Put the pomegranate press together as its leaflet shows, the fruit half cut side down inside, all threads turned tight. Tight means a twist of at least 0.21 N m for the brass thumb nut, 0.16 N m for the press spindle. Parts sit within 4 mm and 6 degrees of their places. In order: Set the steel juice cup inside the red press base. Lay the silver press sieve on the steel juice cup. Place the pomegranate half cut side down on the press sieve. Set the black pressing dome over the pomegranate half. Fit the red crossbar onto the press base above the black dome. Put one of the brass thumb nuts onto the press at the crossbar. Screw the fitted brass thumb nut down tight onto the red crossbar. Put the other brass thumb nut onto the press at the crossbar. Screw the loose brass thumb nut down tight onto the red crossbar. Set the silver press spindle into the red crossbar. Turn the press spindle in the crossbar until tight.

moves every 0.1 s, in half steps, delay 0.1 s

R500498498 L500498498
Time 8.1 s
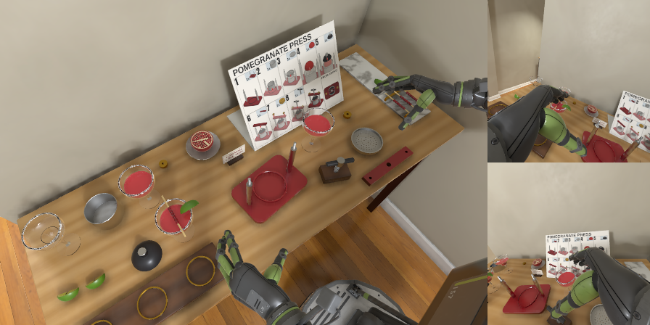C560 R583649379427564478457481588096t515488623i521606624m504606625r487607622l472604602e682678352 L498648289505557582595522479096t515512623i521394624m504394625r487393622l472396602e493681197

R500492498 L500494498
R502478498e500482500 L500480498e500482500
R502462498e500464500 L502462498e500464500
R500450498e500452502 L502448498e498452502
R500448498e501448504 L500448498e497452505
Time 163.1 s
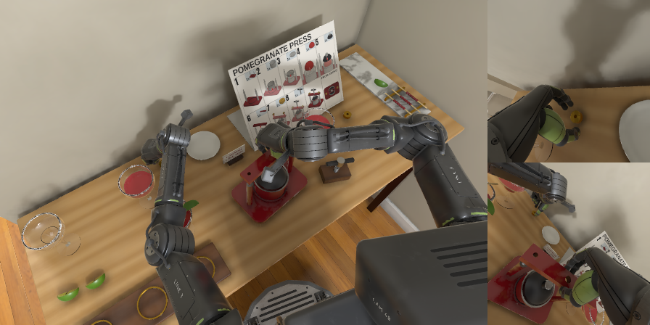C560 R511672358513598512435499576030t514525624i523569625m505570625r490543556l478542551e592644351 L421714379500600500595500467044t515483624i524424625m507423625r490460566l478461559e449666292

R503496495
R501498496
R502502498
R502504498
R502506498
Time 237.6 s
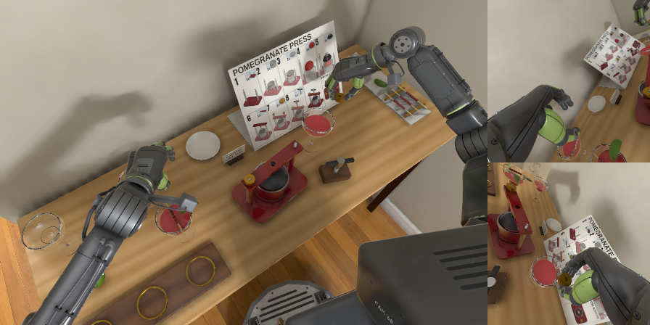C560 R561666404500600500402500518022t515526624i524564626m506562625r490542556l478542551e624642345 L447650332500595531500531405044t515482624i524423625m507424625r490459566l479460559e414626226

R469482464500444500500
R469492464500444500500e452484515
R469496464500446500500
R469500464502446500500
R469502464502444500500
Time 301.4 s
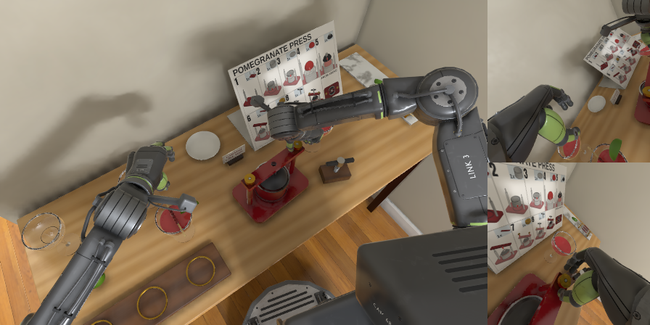C560 R530677372500600500572500570039t515520625i523574625m507574626r490540566l479539560e581603345 L447650332500595531500531405044t515482624i524423625m507424625r490459566l479460559e414625226

hold
hold
Rt500506500i500494500m500493500
R501498496t500512500i500488500m500487500
Rt501505499i500497499m499498499
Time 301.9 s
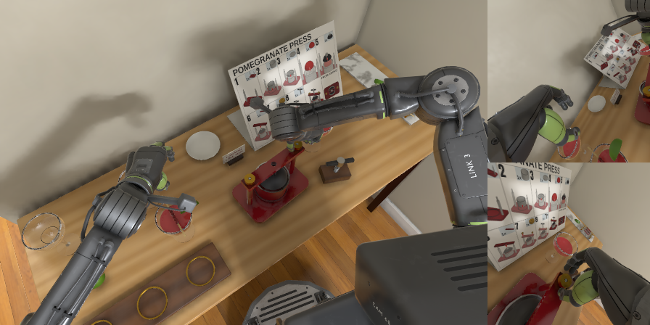C560 R530677372500600500571500571033t515523625i524571626m507571626r490540566l479539560e582602345 L447650332500595531500531405044t515482624i524423625m507424625r490459566l479460559e414626226

Rt502518495i499493498m499493497r500500498l500500498
Rt503532487i498487495m499487493r500500497
Rt505542479i498480493m499481491l501500497
Rr500500497
R506498501t505540480i497479492m499480491r500500497l501501498
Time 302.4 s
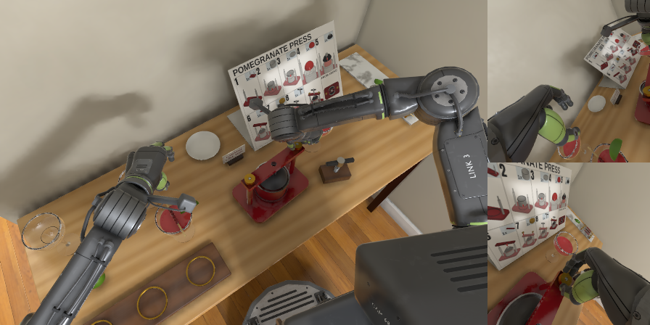C560 R529677371500600499571500571020t516530623i524565625m505566624r490540563l479539557e581603345 L446650331500595531500531405044t515482624i524423625m507424625r490459566l479460559e414625226

Rl500500498
Ri497484494m501482492r500500497l500500498
R506506499500510500500l500500498
R506506499500522500500
R504506499498530498500t504534482i497486495m500483492r500501498l500501498
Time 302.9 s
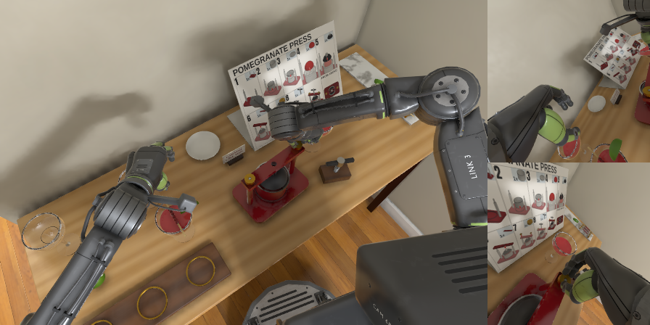C560 R530676372500600500574500567012t515534623i524560623m506564624r490540559l479540554e581602345 L447650331500595531500531405044t515482624i524423625m507424625r490459566l479460559e414625226

R504506497498532498500t505531484i497488495m500485493l500501498
R504506497498528500500t505529487i498490497m500486494e479506497
R505506495498522500500t506525489i498492497m500487495r499501499l500501498
R505506495500512500500t506523490i498493497m499488495
Rt506521492i498495498m499489496r499501499
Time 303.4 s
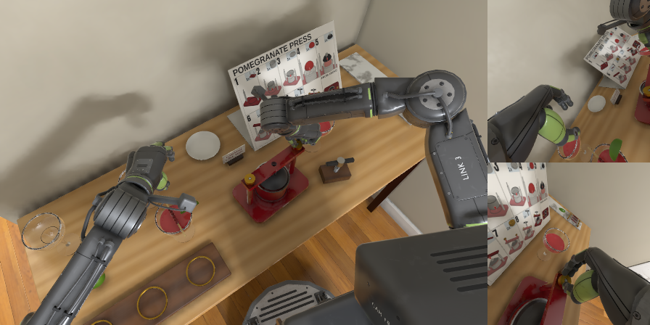C560 R530676372500600500588500548012t511535622i524559623m507564624r490541557l478541551e577604344 L447650332500595531500531405044t515482624i524423625m507424625r490459566l479460559e414626226

R503506495498502500500t506519493i498496498m499490496r500501499
hold
Rt507520492i499495498r500501499
Rt508525489i499491497m499487495
R504506497498510500500t508529486i498489496m499485493
R504506497498518500500t508531485m499484493
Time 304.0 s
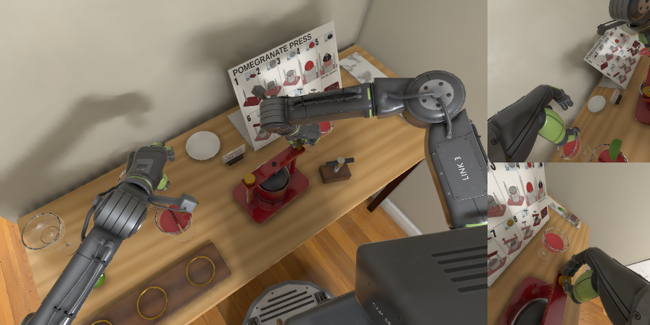C560 R530676372500600500588500547012t511535622i523559623m506565624r490543556l478542550e576604344 L447650332500595531500531405044t515482624i524423625m507424625r490459566l479460559e414626226

R503506495500520500500t509530485
R505506493500520500500t509529486m499485493
R505506493498514500500t510527488i498491497m499486494
Rt510525489i499493497m500487495
Rt510523490m500488495
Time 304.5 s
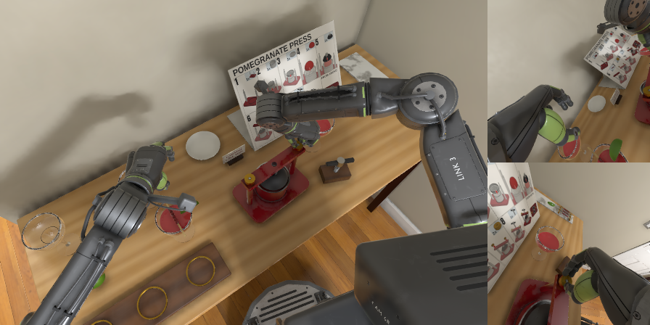C560 R530676372500600501594499533011t508535622i523558623m506565624r490543556l478542550e574606344 L447650332500595531500531405044t515482624i524423625m507424625r490459566l479460559e414626226

Rt510521492i499495498m500489496
R501506496498502500500t509519493i498496499m499490496
R501506496498510500500
R503506495498518502500t509518493
R503506493498522502500t509519493
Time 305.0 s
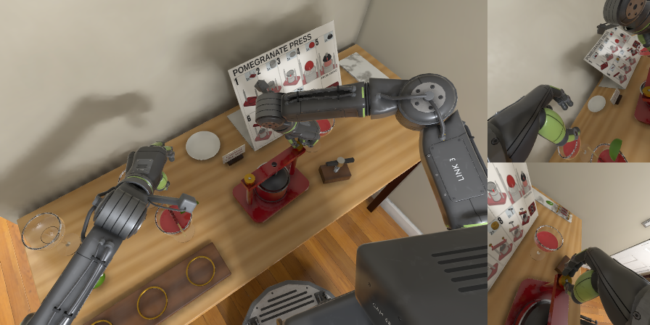C560 R530676372501600500595499531011t508535622i523558623m506565624r490543556l478542550e574606344 L447650332500595531500531405044t515482624i524423625m507424625r490459566l479460559e414626226

R503506493498522500500t510521492i499495498m499488496
Rt511522491i499494497m499488495
hold
hold
Rt512524490i498493498m499486495
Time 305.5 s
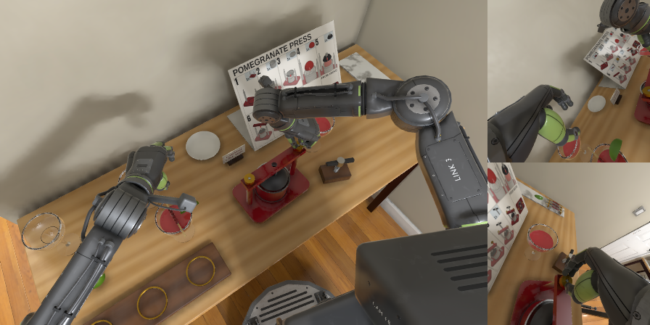C560 R530676372500600500598500518011t506536621i524558623m506565624r490543556l478542550e573607344 L447650332500595531500531405044t515482624i524423625m507424625r490459566l479460559e414626226

R501506496500504500500t512526488i498492497m499485494
R501506496500512500500t512527488i498491497
R501506494498518502500t512526488
R501506494498522502500t513525489i498492497
R501506494498522502500t513524490i498494497m500486495
Rt513522491m500487496
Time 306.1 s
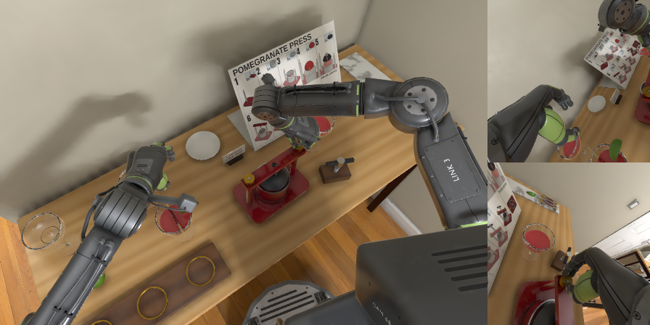C560 R531676372500600500600500508010t504536621i523557623m506565623r490543556l478542550e572609344 L447650332500595531500531405044t515482624i524423625m507424625r490459566l479460559e414626226

Rt514521492i499496498m500488496
hold
hold
R502498500500500500500
hold
hold
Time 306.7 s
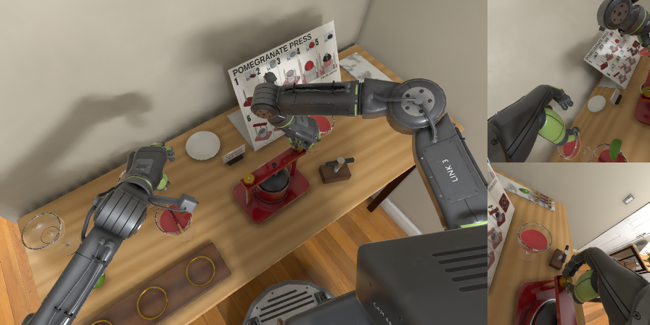C560 R531676371501600499600499504010t504536621i524557623m506565624r490543556l478542550e571609344 L447650332500595531500531405044t515482624i524423625m507424625r490459566l479460559e414626226

hold
R504498499500500500500
hold
hold
hold
Rt513520493
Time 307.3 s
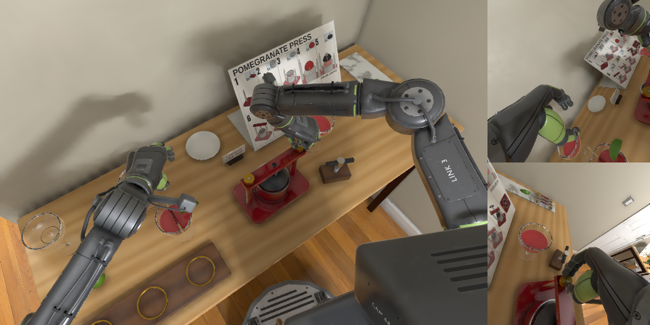C560 R531676371501600499600499505010t504536621i524558623m506565624r490543556l478542550e571609344 L447650332500595531500531405044t515482624i524423625m507424625r490459566l479460559e414626226

Rt512516495i499497499m499490497r500500501l500500501
Rt511503499i500505501m500498499r500499502l501499503
Rt510489502i500514502m500506501r500498505l501498507
Rt509484503i500516503m500509502r500498508l500498505
Rt507482503m500509502l500499503
Rt503489502m500504501r500500504l500500502
Rt501497500i500501500m500501500r500500502
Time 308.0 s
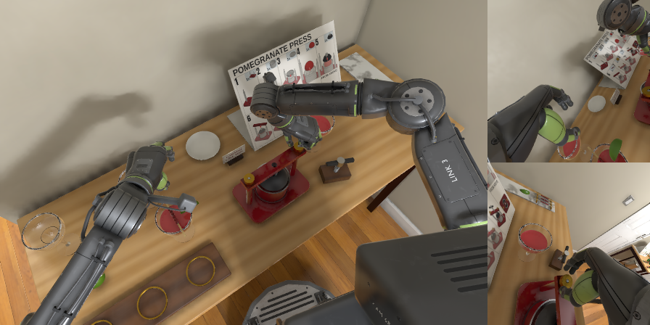C560 R531676371501600499600499504036t514522624i524573626m506573625r490540564l478539557e571609344 L447650332500595531500531405044t515482624i524423625m507424625r490459566l479460559e414626226

Rt499501500r500500502
Rl501500502
hold
hold
R505500493500478502500
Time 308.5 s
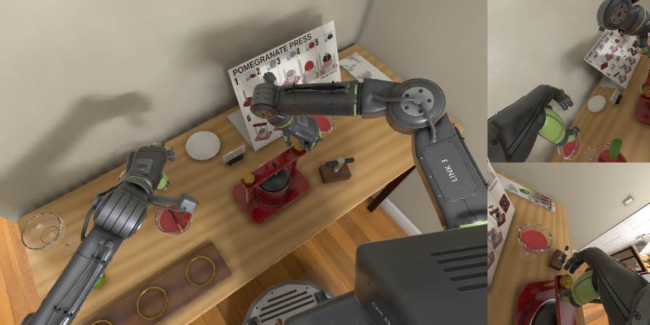C560 R531676371501600500600499504040t515519625i524574626m506574626r490540566l479539559e571609344 L447650332500595531500531405044t515482624i524423625m507424625r490459566l479460559e414626226

R506502487501448504500
R507500489500422502500
R505498495502408500500e542472500
R502498498502414500500
R502500498500432500500
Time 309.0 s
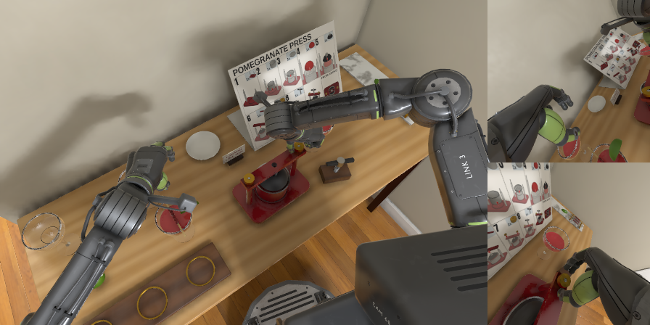C560 R531677370500600500580500560039t515519625i524574626m506574626r490540566l479539560e580604345 L447650332500595531500531405044t515482624i524423625m507424625r490459566l479460559e414626226

R502500500500462500500
hold
hold
R502498498
Rt500507500i500493500m500494500
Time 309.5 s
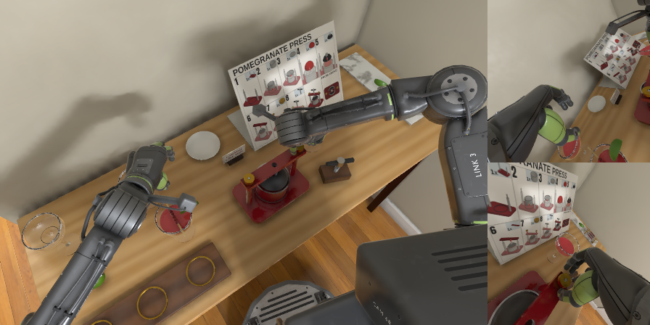C560 R531677370501600500563500578039t515519625i524574626m506574626r490540566l479539560e585602345 L447650332500595531500531405044t515482624i524423625m507424625r490459566l479460559e414626226

Rt500505500i500495500m500496500
R502498502t501513497i499493498m500494498r500500498l500500499
Rt500505500i500495500m500495500r500500499l500499500
Rt500499500i500496500
Ri501502501m500497501r500500501l500500501
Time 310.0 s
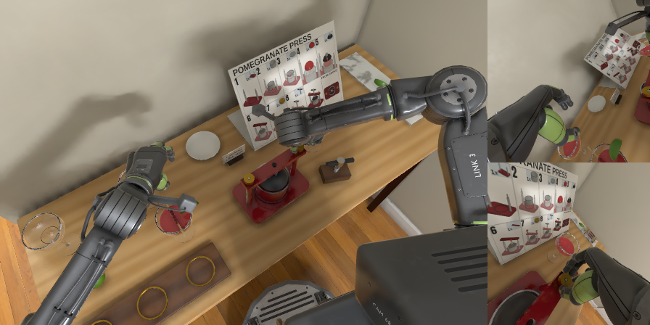C560 R531677370501600500563500578025t515526624i523566625m506567625r490540565l479539559e585603345 L447650331500595531500531405044t515482624i524423625m507424625r490459566l479460559e414626226

Rt501504499i500498499m500498499
Rt502523493i499490497m499491496r500500499l500501498
Rt504535487i498483494m499485493r500500497l501500497
Rt504535486i498485495m499485493l501500497
Rt505537484i497483494m500483492r500500497l501501497
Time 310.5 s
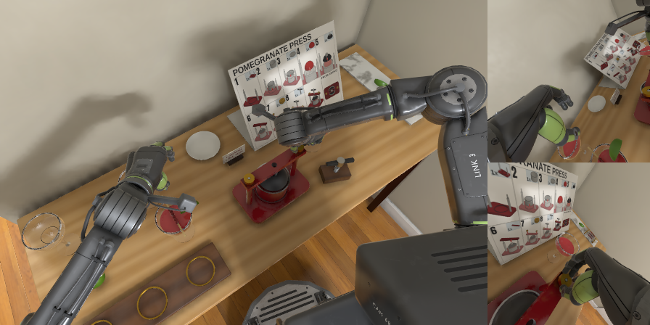C560 R531677370501600500563500578021t514528624i524563625m506564625r490540564l479539558e585603345 L447650332500595531500531405044t515482624i524423625m507424625r490459566l479460559e414626226

R506500499500510500500t506540481i496481493m500481491r500500497l501500498
R506502499500522500500t507540481i496480492m499480490l500500498e482502499
R504506497498528500500t506536481i497484493m499482490r500500497l500500498
R504506497498530500500t507533483i498486494m499483491l500500498
R505506495498528500500t508530486i499488495m500485493r500501497l500501498
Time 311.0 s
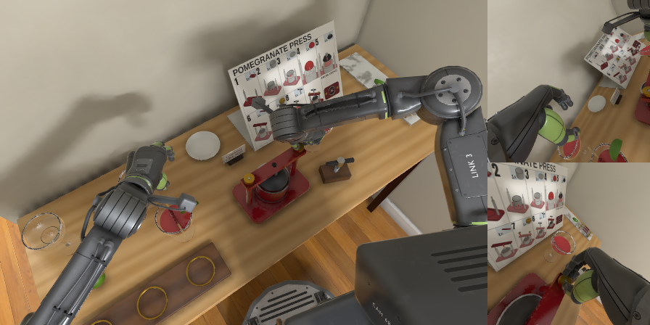C560 R531676371500600500574500567012t511534623i522559624m506563624r490540560l479540554e583602345 L446650332500595531500531405044t515482624i524423625m507424625r490459566l479460559e414625226

R505506495500522500500t507525489i499491496m499487494l500501498
R505506495500514498500t508521492i499493498m499490496r500501498
Rt508518493i499495498m499491496l500501499
R503506495498502500500t508516495i499496499m500492497r499501499l500501499
Rt507514495i499497499m500493497
